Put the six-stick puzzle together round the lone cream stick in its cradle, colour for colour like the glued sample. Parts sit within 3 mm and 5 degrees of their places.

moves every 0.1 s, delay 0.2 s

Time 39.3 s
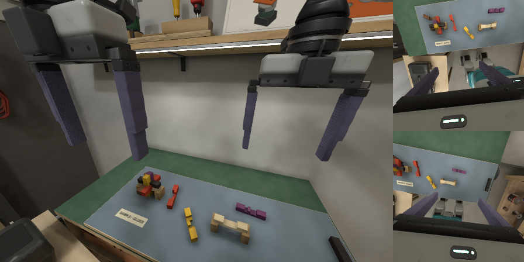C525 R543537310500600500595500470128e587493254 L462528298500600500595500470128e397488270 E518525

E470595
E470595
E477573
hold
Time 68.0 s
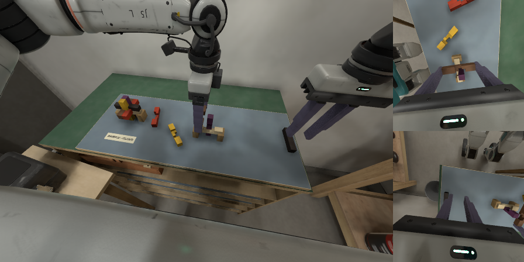C553 R569574302500600500401500517035e626518255 L504588325500600500517500598099e431513310 E509553

hold
hold
hold
L501501500
L502502500
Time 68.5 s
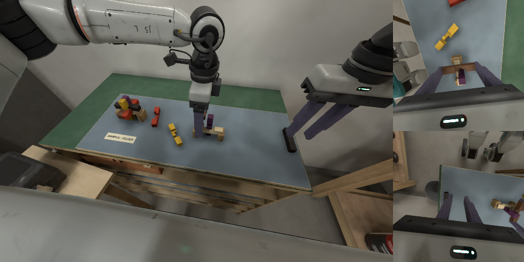C553 R569574302500600500402500517035e626518255 L504589325500600500517500598099e431515310 E509553

L503504499
L504504499
L505503499
L505501499
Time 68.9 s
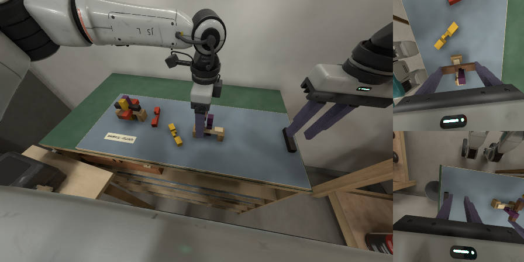C553 R569574302500600500402500517035e626518255 L505591325500600500517500598099e432515310 E509553

L505500499
L505500499
L505500499
L504500498
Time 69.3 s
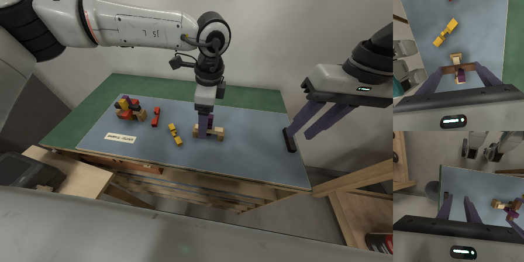C553 R569574302500600500402500517035e626518255 L508591324500600500517500598099e434516311 E509553

L502500498
L500500497
hold
L500501499
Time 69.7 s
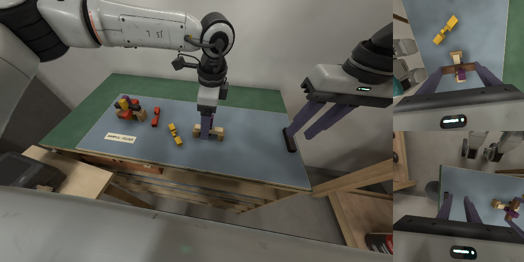C553 R569574302500600500402500517035e626518255 L509591323500600500517500598099e435516311 E509553

L500503500
L500504500
L500504500
L500505500
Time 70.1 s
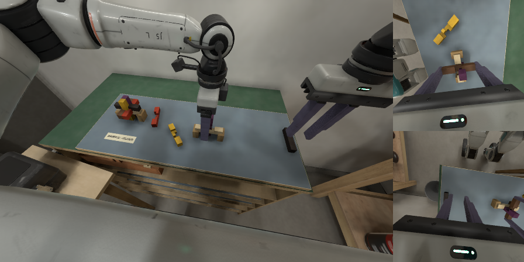C553 R569574302500600500401500517035e626518255 L509592323500600500517500598099e435516311 E509553

L499505500
L499504501
L499503501
hold
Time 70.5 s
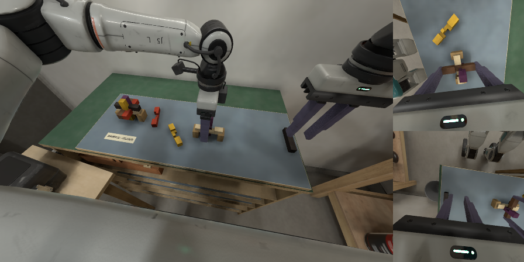C553 R569574302500600500401500517035e626518255 L508594323500600500517500598099e435517311 E509553

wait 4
L500500500500499500517
hold
hold
hold
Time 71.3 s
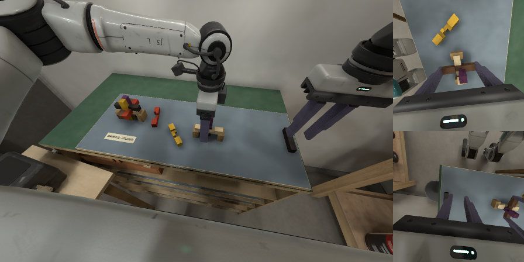C553 R569574302500600500402500517035e626518255 L508595323500600500516500599099e435517311 E509553

hold
hold
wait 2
R500500500500500500510 L500490500
R499500500500501500500 L498480500
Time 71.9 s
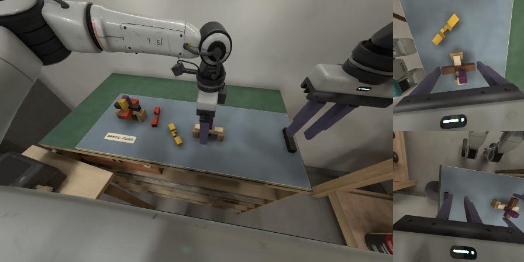C553 R569574302500600500402500517035e626518255 L508595323500600500516500599116e435517311 E509553

R492501501500507500500 L485477499
R482503503500515500500 L470480497
R470504505500523500500 L455485496
R462505506500530500500 L446490495e448494485
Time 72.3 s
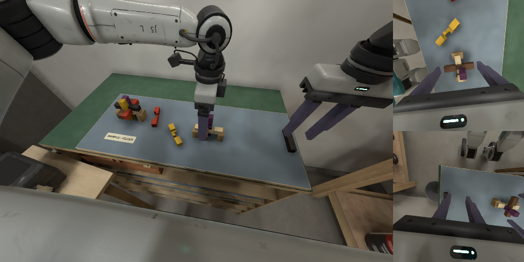C553 R566574303500600500403500525045e624517258 L504587323500600500517500599116e427513309 E509553

R457506507500535500500 L443492495
R454507508500538500500e469486530 L442492494
R453507508500539500500e466485528 L442492494
R453506508501539500500 L442492495
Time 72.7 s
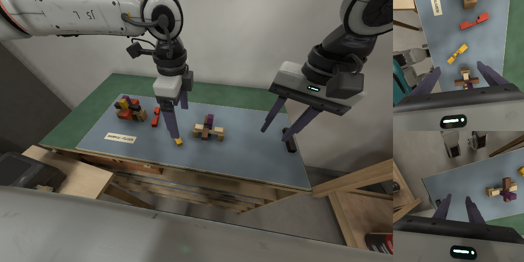C553 R549577305500600500426500567045e612512271 L480582321501600500517500599116e404512301 E509553

R453507507501538501500 L442492495
R453507507500538501500 L442491495
R453507508500539501500e458492520 L443492495
R453507508501539500500e457491516 L444492495
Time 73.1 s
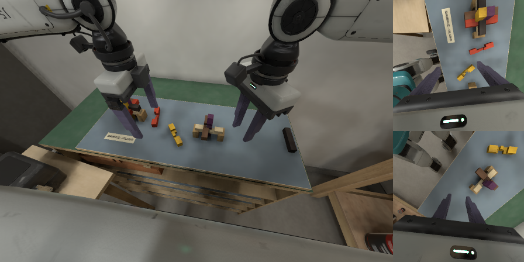C553 R525580309501600500483500599045e595508282 L452577318501600500517500599116e383517285 E509553

R454509508501539500500e457494514 L449493495
R455511507500539501500e457498512 L457494496
R456514507500539501500e457500509 L469496497
R458516508501538501500 L479498498
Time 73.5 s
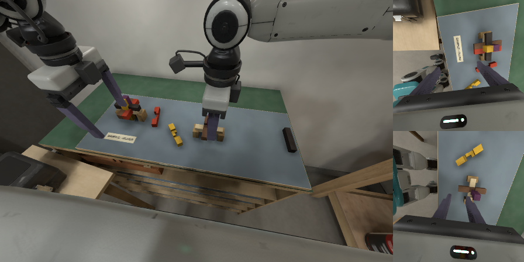C553 R505585312501600499542500591045e575506289 L430574316501600500517500599116e372523270 E509553

R463516507501534501500 L489498500
R468516505501529501500
R477513504501522501500
R485509503500515500500
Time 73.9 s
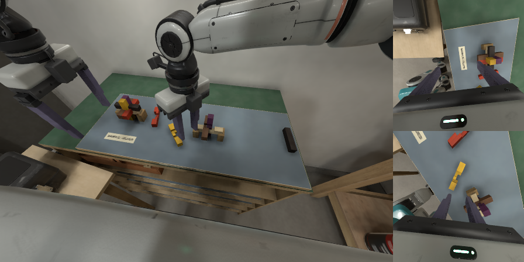C553 R489591315500600500579500561045e557508291 L424573315500600500517500599116e370525266 E509553

R492504502500507500500
hold
hold
R501500500
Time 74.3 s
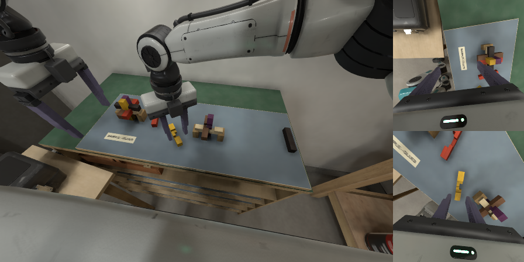C553 R483594316501600500589500545045e552510291 L424573315500600500517500599116e370525266 E509553

R500502500
R500512499e499503501
R499522499e497505501
R499523499e497508502
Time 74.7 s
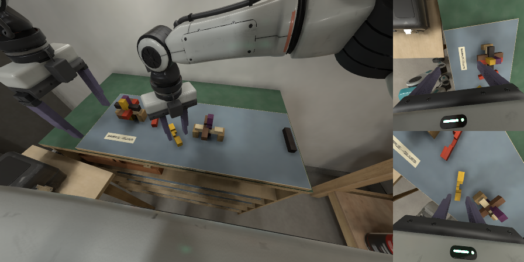C553 R483596316500600500589500545045e552511292 L424573315500600500517500599116e370525267 E509553

R500519499e499510503
R500511499
R500504500
hold
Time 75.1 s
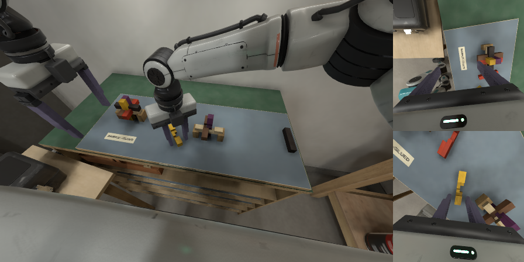C553 R483604315500600500589500545045e551515293 L424574315500600500517500599116e370525266 E509553

hold
R500500500500500500460
R500500500500500500460
R500500500500500500460
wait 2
R500500500500500500469
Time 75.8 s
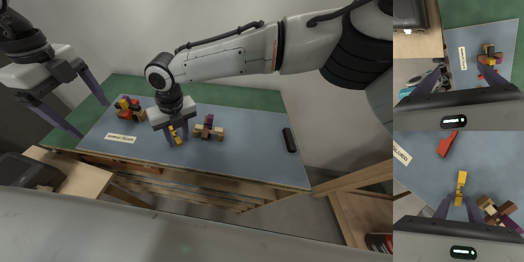C553 R483605315500600500589500546031e551515293 L424574315500600500517500599116e370525266 E509553

hold
hold
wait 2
R500490500 L511496500500500496460
R502480500501499501500 L525492500499500492460
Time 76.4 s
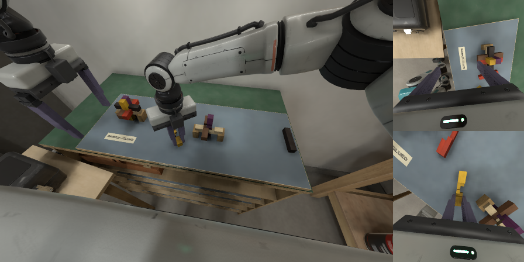C553 R483604315500600500589500546019e551515293 L425574315501600500516500599116e370525266 E509553

R510475501504493506500 L538487501498500489460
R518474502507486511500 L548484502497500486500
R525472502510480515500e565485489 L557481501497500483500e510489515
R528470501512476517500 L561478501497499481500e511490515
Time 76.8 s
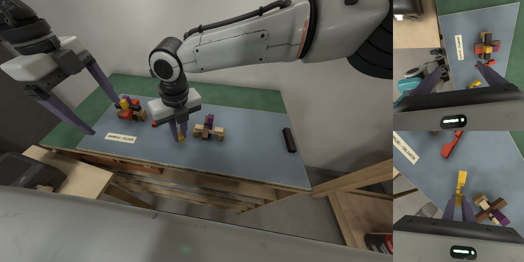C553 R487595316491599506583504555019e563509291 L440568316516599497517500599116e373522272 E509553

R529469500513475518500 L562477501497499480462e511493515
R529470500513475518500 L562477502497499480500e512493515
R529470499512475518500 L562476503497499480500
R529470499512476517500 L562476502497500480500
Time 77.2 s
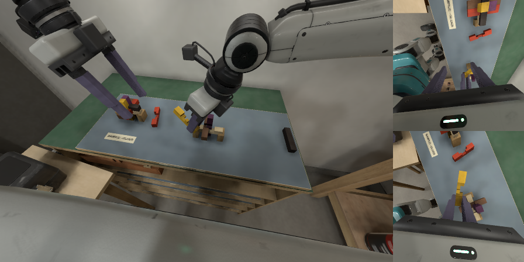C553 R500581316460590516554509583018e597510281 L467558316543590493515500599069e378518279 E509553

R526474499511479515500 L560479501497500481500
R521479499509482512500 L555483501498499483500
R515484499507487509500 L544498500499499488500e512501513
R510489499505491506500 L533513498499499494500
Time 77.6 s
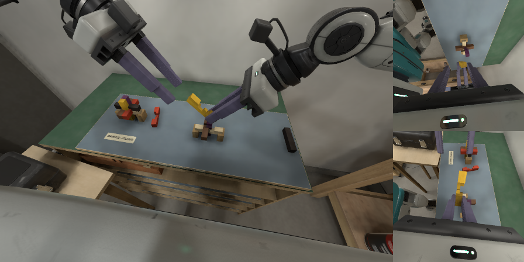C553 R511569316436575513523503597018e618523267 L493549317566575490515500599056e385517288 E509553

R505495500503495503500 L523517498500500497500
L515515498
R499500500 L507508499
hold
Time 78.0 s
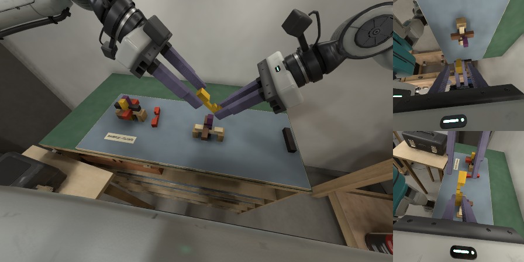C553 R514566315430571511515500599018e622526264 L505556316570571489515500599056e390518292 E509553

L500500500
hold
L499500500500500500460
L499500501500500500460
L500500501501500500460
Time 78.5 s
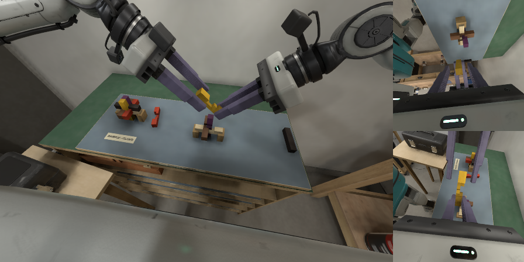C553 R514566315430571511515499599018e622526264 L505556316570571490515500599056e390518292 E509553

L500500501
hold
L500499500500500500460
L500500500500500500480
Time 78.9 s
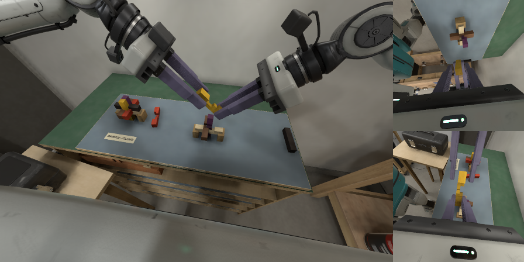C553 R514566315430571511515499599018e622526264 L505556317570571490515499599019e390518292 E509553

hold
L500500500
hold
hold
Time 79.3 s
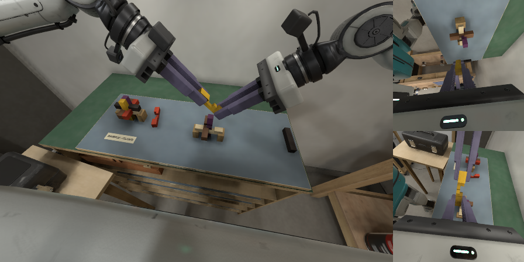C553 R514566315430571511515499599018e622526264 L505556317570571490515499599019e390518292 E509553

hold
hold
R500500500500500500527
hold
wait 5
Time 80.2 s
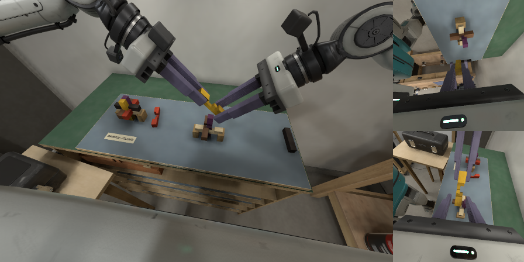C553 R514566315430571511515499599045e622526264 L505556317570571490515499599019e390518292 E509553

hold
R509492498
R520487495 L500500500500499501500
R533492488e517502473 L502500500499494503500
R542500482e522504461 L504501501498487506500
R544505479 L505502502498480510500
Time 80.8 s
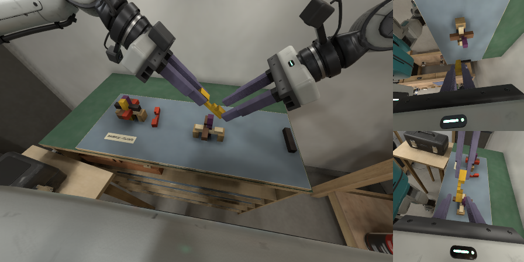C553 R523563313430571511515499599045e626527257 L505556317569572492511500599019e390517292 E509553

R541508480 L506503501497474514500e520462500
R531508485499500500500 L506503501495470516500e531452500
R521506490 L506503501494467516500
R510503495 L506503501493466516500
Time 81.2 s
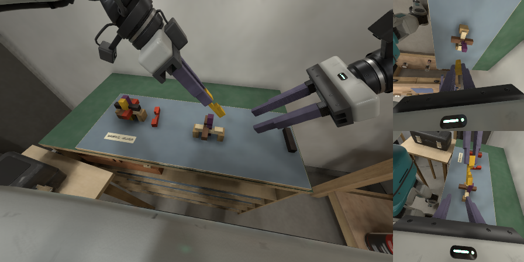C553 R541566304430571511515500599045e634530240 L508557317549586513467504594019e399502293 E509553

R503501498 L506502499491466515500
L506502497489466513500
L506502496488466512500
L507502494486466511500e547486498
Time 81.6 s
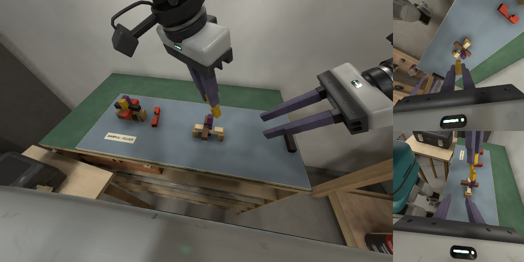C553 R543566303430571511515500599045e635530237 L510558317523596518428504569019e421486292 E509553

L507506494486467509500e542493500
L506523495488473507500e533504506
L505541496491480505500
L503548498496489503500
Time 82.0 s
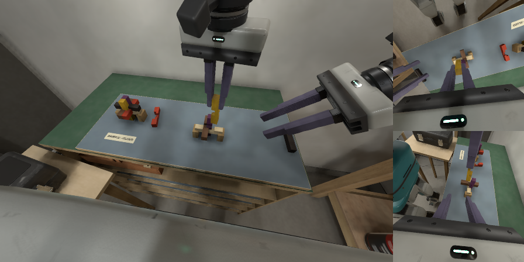C553 R543566304430571511515500599045e635530237 L513563315502600504404501526019e440483294 E509553

L501545499
L500534499
L500522500
L500511500
